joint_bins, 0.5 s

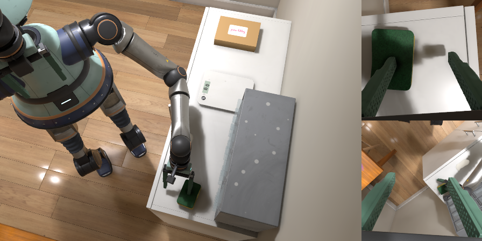R joints 158 -3 -106 54 -22 115 -117, 284 21 1370, 0 0 -100, 0 100 0, 80. L joints 40 33 -38 85 -126 77 -17, 553 192 839, 31 -29 -90, -70 -71 -1, 80. Torso joints 361. Camera 759 144 1972, -35 16 -92, 50 86 -4

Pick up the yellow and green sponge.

128 128 128 128 128 128 128 255 141 131 130 118 141 136 110 255 128
